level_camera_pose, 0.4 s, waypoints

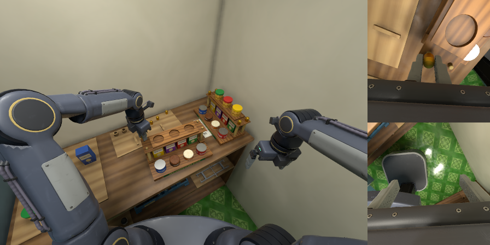R 292 493 254, 0 100 0, 100 0 -1, 110. L -198 563 439, 0 100 0, 76 0 -65, 20. Base. Head 1 46. Camera 726, 0 73 69, 100 0 0
R573623313500600500600500499110 L451641360500600500576500435020 B500500500 E500500

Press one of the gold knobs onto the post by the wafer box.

R573623314 L451643360500600500576500435000
